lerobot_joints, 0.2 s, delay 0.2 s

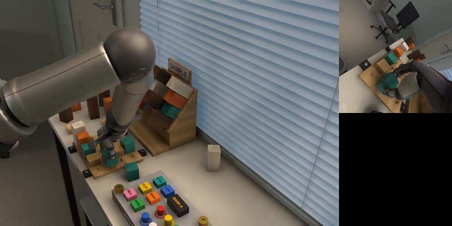R joints 120 23 30 123 20 -2 -113, 356 18 781, 4 2 -100, 1 100 2, 31, tips 13 16 104, 19 59 105, 5 59 105, -8 36 47. Torso joints 706. Base. Camera 73 -740 1390, 47 71 -51, 83 -55 0
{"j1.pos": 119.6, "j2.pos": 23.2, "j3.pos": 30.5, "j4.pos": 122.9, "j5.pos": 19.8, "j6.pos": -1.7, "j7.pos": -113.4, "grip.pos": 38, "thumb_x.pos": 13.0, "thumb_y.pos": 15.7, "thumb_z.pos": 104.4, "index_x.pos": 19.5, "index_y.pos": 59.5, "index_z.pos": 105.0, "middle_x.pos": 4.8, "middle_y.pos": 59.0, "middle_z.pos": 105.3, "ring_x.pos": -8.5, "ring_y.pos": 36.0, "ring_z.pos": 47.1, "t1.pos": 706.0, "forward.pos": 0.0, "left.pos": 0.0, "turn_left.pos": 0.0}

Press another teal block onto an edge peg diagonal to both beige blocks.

{"j1.pos": 118.3, "j2.pos": 23.4, "j3.pos": 30.7, "j4.pos": 122.5, "j5.pos": 19.4, "j6.pos": -1.2, "j7.pos": -113.7, "grip.pos": 20, "thumb_x.pos": 13.4, "thumb_y.pos": 30.0, "thumb_z.pos": 101.5, "index_x.pos": 19.1, "index_y.pos": 53.0, "index_z.pos": 103.6, "middle_x.pos": 4.6, "middle_y.pos": 49.8, "middle_z.pos": 102.3, "ring_x.pos": -8.4, "ring_y.pos": 35.6, "ring_z.pos": 47.4, "t1.pos": 706.0, "forward.pos": 0.0, "left.pos": 0.0, "turn_left.pos": 0.0}
